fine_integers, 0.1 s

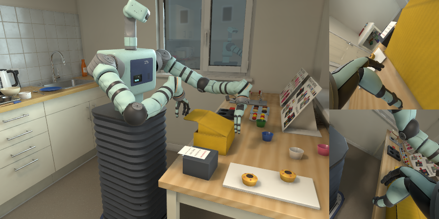R 285 59 139, -14 -1 -99, 22 97 -4, 40, tips 13 12 104, 18 63 105, 3 67 105. L 574 110 104, 7 1 -100, -17 99 0, 81, tips 13 11 103, 18 -88 105, 3 -90 105. Base. Camera 844 -944 515, -53 80 -29, 84 55 -2
28546,5873,13880,-3445,-29836,428,4038,1290,1215,10443,1756,6312,10511,333,6713,10501,57373,10951,10358,-2630,30569,28,8060,1281,1074,10314,1796,-8809,10460,331,-8962,10531,0,0,0

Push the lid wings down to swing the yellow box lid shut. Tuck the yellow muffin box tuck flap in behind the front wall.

28535,5891,13870,-3437,-29831,431,3281,1290,1615,10443,1756,5812,10511,333,6213,10501,57366,10807,7783,-2682,30438,27,8031,1284,1082,10311,1803,-8938,10411,335,-8919,10523,7,6,-3
